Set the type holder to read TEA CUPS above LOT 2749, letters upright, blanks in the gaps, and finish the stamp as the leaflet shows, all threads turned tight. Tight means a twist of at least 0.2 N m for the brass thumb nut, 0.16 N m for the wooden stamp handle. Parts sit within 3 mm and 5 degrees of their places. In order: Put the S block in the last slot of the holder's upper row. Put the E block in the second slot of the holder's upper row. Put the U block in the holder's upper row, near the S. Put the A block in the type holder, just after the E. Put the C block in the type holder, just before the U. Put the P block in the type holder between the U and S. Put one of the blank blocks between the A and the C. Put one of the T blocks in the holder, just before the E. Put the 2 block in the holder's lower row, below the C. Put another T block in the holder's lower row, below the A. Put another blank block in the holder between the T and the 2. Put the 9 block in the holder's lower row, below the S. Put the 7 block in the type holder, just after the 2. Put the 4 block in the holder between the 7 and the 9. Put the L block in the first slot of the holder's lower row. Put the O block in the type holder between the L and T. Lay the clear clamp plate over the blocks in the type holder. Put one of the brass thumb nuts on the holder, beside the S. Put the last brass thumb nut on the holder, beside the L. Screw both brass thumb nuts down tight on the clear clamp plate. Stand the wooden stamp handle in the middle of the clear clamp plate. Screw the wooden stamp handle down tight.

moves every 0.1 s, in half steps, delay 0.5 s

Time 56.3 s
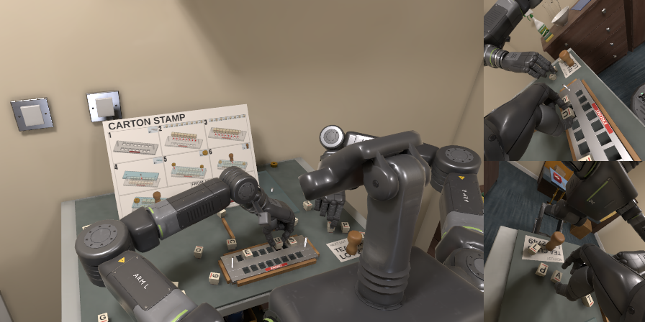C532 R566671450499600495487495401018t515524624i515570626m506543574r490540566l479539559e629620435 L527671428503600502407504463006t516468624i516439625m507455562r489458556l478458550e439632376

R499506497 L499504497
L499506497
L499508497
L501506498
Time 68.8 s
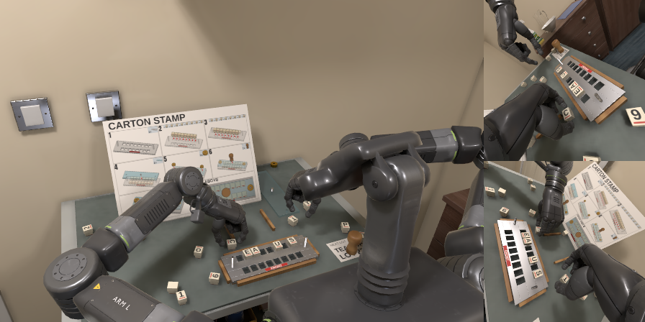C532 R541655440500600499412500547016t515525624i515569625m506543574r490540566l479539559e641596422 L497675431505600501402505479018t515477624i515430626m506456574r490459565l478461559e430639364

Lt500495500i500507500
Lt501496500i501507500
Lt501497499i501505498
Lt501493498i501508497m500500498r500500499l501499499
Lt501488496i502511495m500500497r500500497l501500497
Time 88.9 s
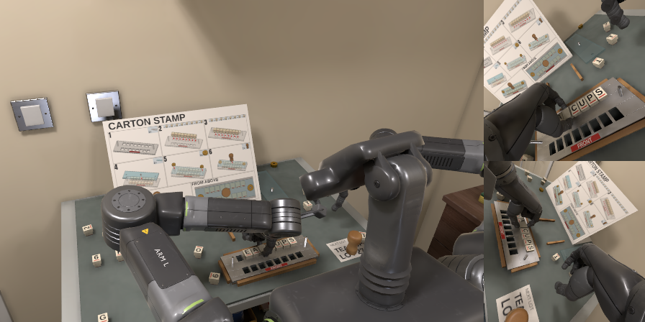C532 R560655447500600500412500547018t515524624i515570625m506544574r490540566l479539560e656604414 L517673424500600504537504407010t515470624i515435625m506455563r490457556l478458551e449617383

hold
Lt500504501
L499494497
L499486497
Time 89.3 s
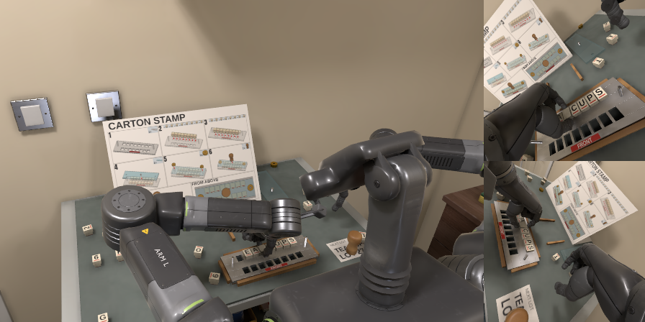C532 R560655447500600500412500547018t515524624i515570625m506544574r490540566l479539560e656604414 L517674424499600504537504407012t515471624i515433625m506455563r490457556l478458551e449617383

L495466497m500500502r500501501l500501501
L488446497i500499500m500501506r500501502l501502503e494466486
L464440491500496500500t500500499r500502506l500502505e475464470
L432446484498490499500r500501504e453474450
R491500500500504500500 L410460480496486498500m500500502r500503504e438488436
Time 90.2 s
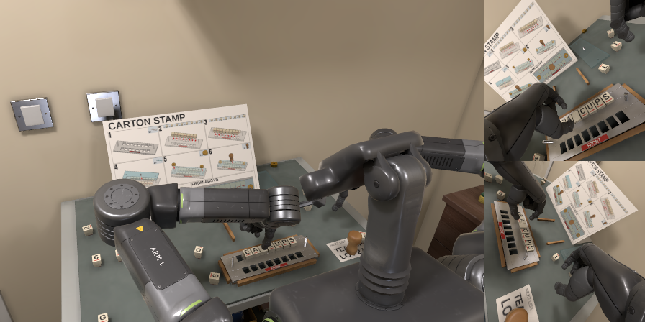C532 R560655447500600500412500547018t515524624i515570625m506544574r490540566l479539560e656604414 L512663423499600504539504408015t515475624i515432625m506456568r490459560l478461555e443610376

R431534531505546504500 L464492491498494499500m500500502r500500501e482498469
R451534523503534504500 L483494494m500500502l500500502e493504488
R475530510 L493494496m500500502e498500495
R497524501502506501500 Lm500500502e500502500
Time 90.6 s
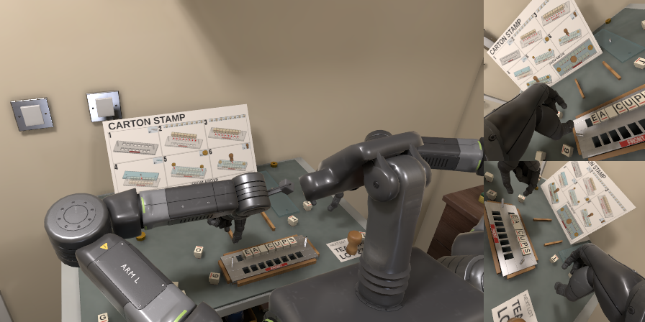C532 R554657450499600501418499557018t515524624i515570625m506544574r490540566l479539560e649600419 L492657419500600501547501412016t515475624i515432625m507457570r490460565l479461557e431610362

hold
hold
hold
hold
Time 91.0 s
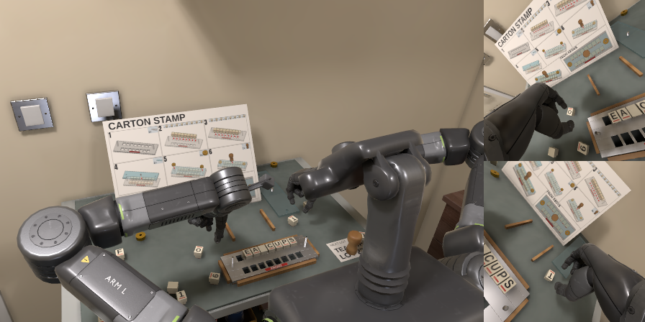C532 R542663456498600503436496577018t515524624i515570625m506544574r490540566l479539560e636597426 L486655418501600500550500414015t515475625i515432625m507457572r490460566l478461559e428610358

R495508497500498500500
R494518495
R494528495
R494532495
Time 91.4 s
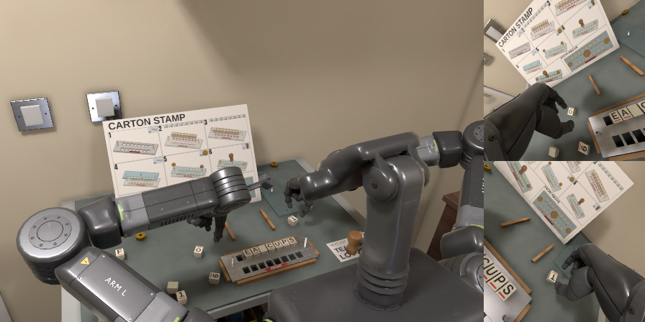C532 R542667456497600504438495578018t515524624i515570625m506544574r490540566l479539560e635599427 L485655418500600500550500414015t515475625i515432625m507457574r490460566l479461560e428610358

R497526496
R499516497
R501506498
hold
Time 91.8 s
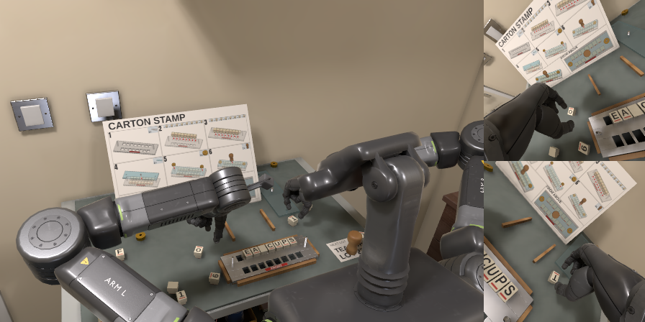C532 R541669456497600504437496578018t515524624i515570625m506544574r490540566l479539560e634600428 L485655418500600500550500414015t515475625i515432625m507457574r490460566l479461560e428610358

hold
hold
hold
hold
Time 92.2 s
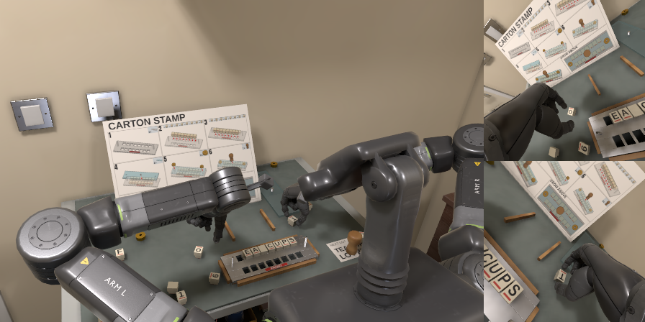C532 R540675456497600503437496578018t515524624i515570625m506544574r490540566l479539560e632603430 L485655418500600500550500414015t515475625i515432625m507457574r490460566l479461560e428610358

hold
R503498499t500505500i500496500
hold
Ri500496500
Rt500503500i500495500
Rt500503500
Rt500503500i500495500
Rt500502499i500497499
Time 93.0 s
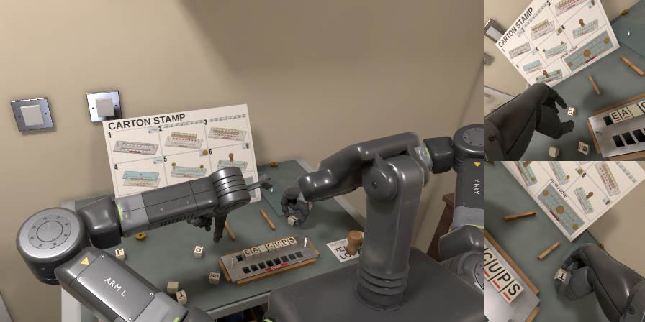C532 R541675456497600503437496578014t515527624i515567625m506544574r490540566l479539560e633603429 L485655418500600500550500414015t515475625i515432625m507457574r490460566l479461560e428610358

Rt501506499i501493498m500500498r500500498l500500498
Rt501510497i501489496m500500497r500500497
Rt501511497l501500497
R499490497t501512497i502489497m500500497r500500497l501501497 L494500499
R499480497m500500497r500500497 L483500503
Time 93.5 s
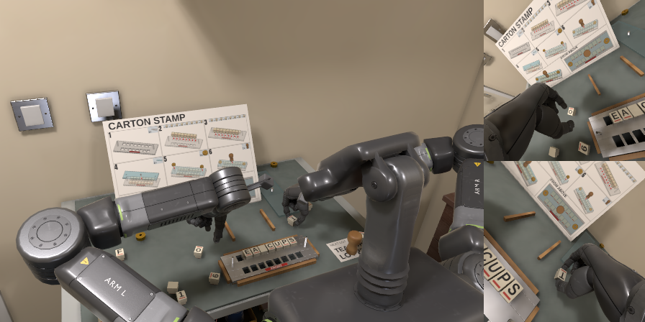C532 R541675456497600504437496578010t515529624i515564626m506544574r490540566l479539560e633603429 L485655418500600500550500414015t515475625i515432625m507457574r490460566l479461560e428610358

R497462496500496500500m500500497l500500498e503478490 L462500508502500501500
R495442493500486500500m500500497r500500497l500500498e508472484 L437502514
R486440484500470500500e508474484 L412504519502500501500
R477456475500448500500m500500497r500500497l500501498e511494492 L391508527
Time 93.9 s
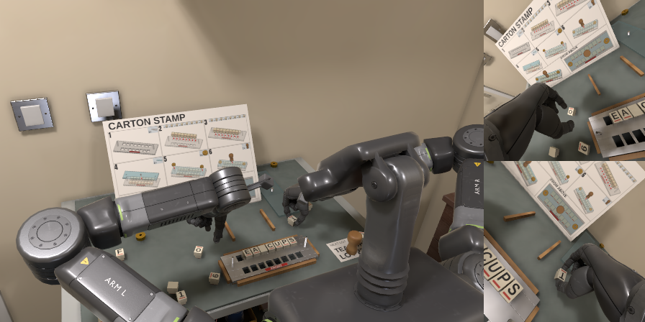C532 R541675456497600503437496578009t515529624i515563625m506544572r490540564l479539557e633602429 L485655418500600500550500414015t515475625i515432625m507457574r490460566l479461560e428611357

R470474470500434500500e504508502 L378508531502500501500
R468488466500428500500m500500497r499501498l500501498 L372508533
R468494466500428500500 L376506530504500502500
R468498466500426500500m500501497r499501499 L376506530
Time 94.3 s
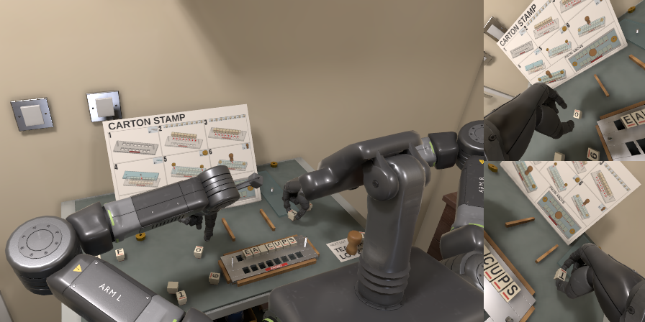C532 R540666455497600503432495573009t515530624i516563625m506544568r491540560l479539554e634598427 L475656420500600501550501414015t515475625i515432625m507457574r490460566l479461560e423614349

R469498467500428500500 L378506531504500502500e494510477
R469500467499428502500r500501499l500501499 L377506533
R468500466499428502500 L379506532504500502500
R468500466500426500500e437534529 L380508530503500504500
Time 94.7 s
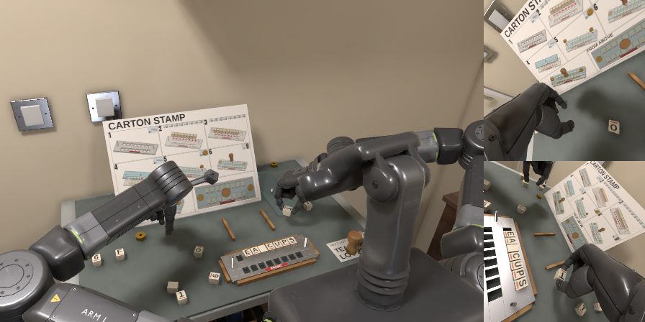C532 R533661448496600502406496534009t515530624i516563625m507544565r490541558l479541552e634601429 L449658427500600501550501414015t515475625i515432625m507457574r490460566l479461560e418619338

R468498466500426500500r500501499e430530526 L393510528
R468498466500426500500e418524522 L413516522504500502500
R469500467500428500500e413522518 L446518516
R470500465500428500500e407518512 L479520507
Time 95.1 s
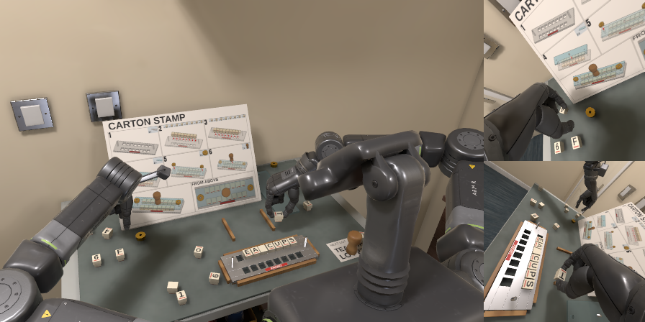C532 R526661441496600499402496482009t515530624i516563625m507545563r490541557l478541551e626610435 L422660434499600502550502414015t515475625i515432625m507457574r490460566l479461560e417622335

R470500465500428500500e403516506 L501516503
R468498466500428500500e396510498
R468500466500428500500e395510491
R470500465500428500500e394508484
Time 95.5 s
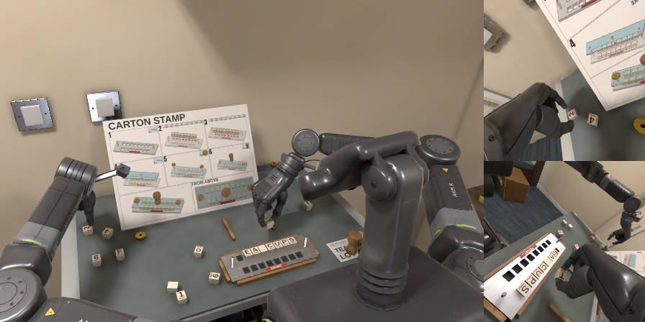C532 R520661435497600497421496439009t515530624i516563625m507545563r490542556l478542551e614614439 L402663439498600503550504413015t515475625i515432625m507457574r490460566l479461560e418623337

R469504467500430500500e398508477 L503498499
R471506468500432500500e403506470
R476516472500440500500e417510470
R482530478500454500500 L504496500
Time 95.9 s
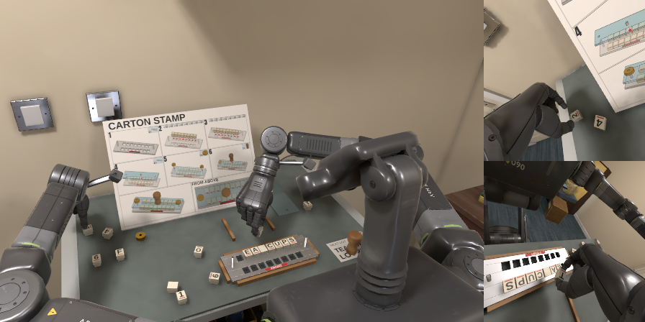C532 R512662428499600496463496407009t515530624i516563625m507545563r490542556l478542551e594618440 L399667440498600504550505413015t515475625i515432625m507457574r490460566l479461560e418625338

R491536487500474500500
R498530495502488501500
R503518499
hold
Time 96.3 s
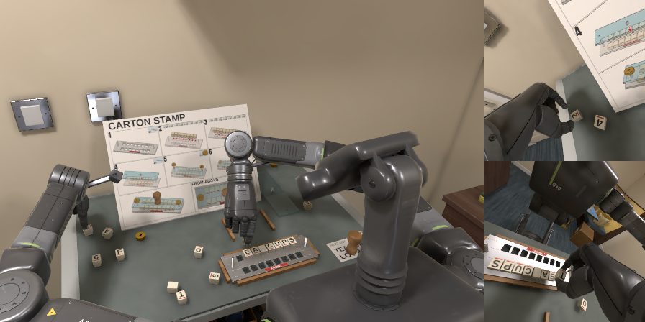C532 R505663421501600495521495402009t515530624i516563625m507545563r490542556l478542551e569620434 L399667440498600504550505414015t515475625i515432625m507457574r490460566l479461560e418625338

hold
hold
hold
hold
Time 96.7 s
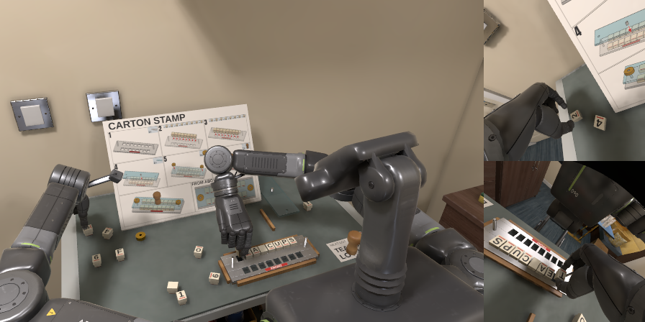C532 R502670419502600496537496407009t515530624i516563625m507545563r490542556l478542551e564623432 L399667441498600504550505414015t515475625i515432625m507457574r490460566l479461560e418625338

R504498500 L504496500
hold
hold
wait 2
R504498497500502500500 L503502499
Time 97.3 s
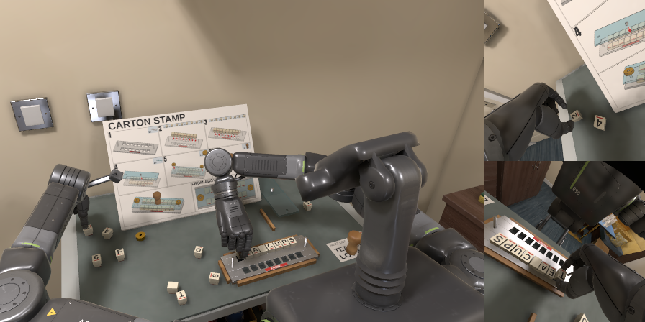C532 R502670418502600496537496407009t515530624i516563625m507545563r490542556l478542551e565623433 L399667441498600504550505414015t515475625i515432625m507457574r490460566l479461560e418625338

L504506500500498500500
R503500499501504503500 L506508501
R500500500 L506508501
R503500499501502503500 L506508501
L504508500
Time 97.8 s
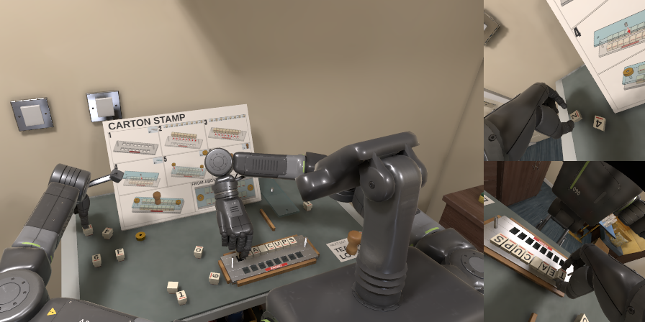C532 R503670418502600496537496407009t515530624i516563625m507545563r490542556l478542551e565623433 L400667441498600504550505414015t515475625i515432625m507457574r490460566l479461560e418625339

R503498499t502511497i501490497r500501500 L504508500
R501498498 L503508499500498500500
L503508499
R503500499 L504510500
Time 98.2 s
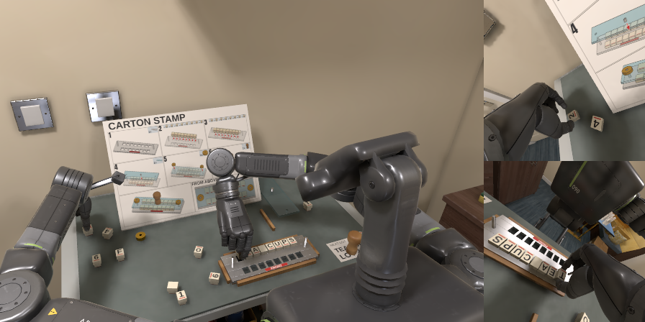C532 R503671419500600497535497406009t515530624i516563625m507545563r490542556l478542551e566624433 L400670441498600504551505414015t515475625i515432625m507457574r490460566l479461560e418626339

L504510500
R503502499 L503508499
R503502499 L501506498
R504504497 L501504498
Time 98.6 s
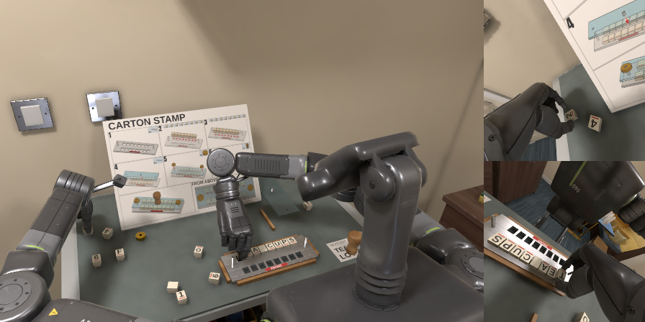C532 R502671419500600497535497406009t516530624i515563625m507545563r490543556l478542551e566624433 L400672441498600504551504414015t515475625i515432625m507457574r490460566l479461560e418627339

R503508499
R503510499
R503506499
R503502499
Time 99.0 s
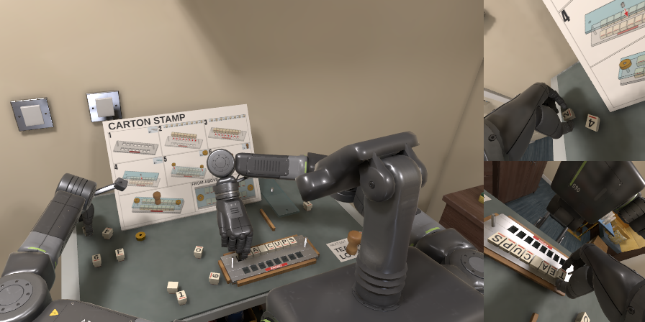C532 R502672419500600497535497406009t516530624i515563625m507545563r490543556l478542551e566624433 L401674442498600504551504414015t515475625i515432625m507457574r490460566l479461560e418628339

hold
hold
Rt501505499i501494499 Lt500494500i500505500
Rt500501500i500500501
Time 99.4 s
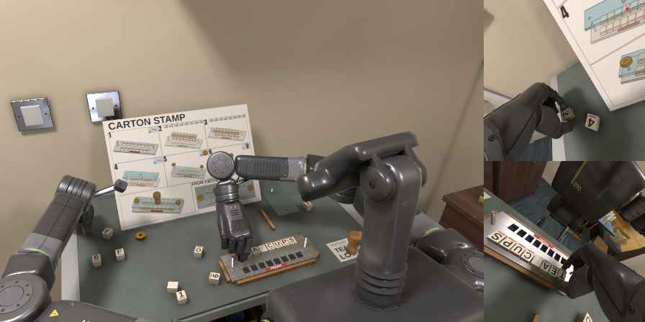C532 R502673419500600497535497406009t516530624i515563625m507545563r490543556l478542551e566625433 L400675441498600504551504414015t515475625i515432625m507457574r490460566l479461560e418628339

Rt500499500i500501500 Lt500494500i500505500
Rt500498500i500501499 Lt500494500i501505500
Rt500497500i500501499 Lt500494500i501505500
Rt500497500i500502500 Lt500497499i500502499
Ri500502500 Lt500494498i500506498m500500499r500500499l500500499
